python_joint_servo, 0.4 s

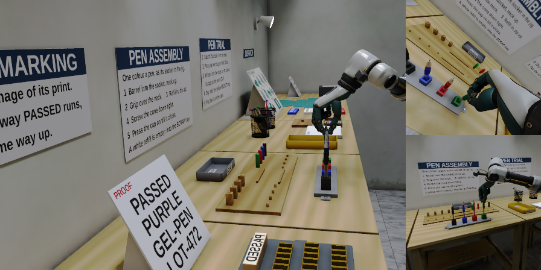R joints -5 20 113 -11 -87 57, 386 -391 133, 1 1 -100, 61 -79 0, 1, tips 15 38 124, 23 54 125, 6 55 125, -10 42 56, -22 41 51. Torso joints 457. Base. Camera 1478 355 394, -62 -76 -20, -77 64 -5
arm.servo_j([-0.082, 0.346, 1.973, -0.186, -1.510, 0.990])
arm.gripper.move(0.001)
arm.move_thumb(0.015, 0.038, 0.124)
arm.move_index(0.023, 0.054, 0.125)
arm.move_middle(0.006, 0.055, 0.125)
arm.move_ring(-0.010, 0.042, 0.056)
arm.move_little(-0.022, 0.041, 0.051)
torso.move(0.457)
base.move(0.000, 0.000, 0.000)

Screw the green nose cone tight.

arm.servo_j([0.164, 0.165, 1.701, -0.506, -1.877, 1.485])
arm.gripper.move(0.000)
arm.move_thumb(0.016, 0.048, 0.121)
arm.move_index(0.023, 0.049, 0.123)
arm.move_middle(0.006, 0.050, 0.123)
arm.move_ring(-0.011, 0.043, 0.056)
arm.move_little(-0.021, 0.042, 0.051)
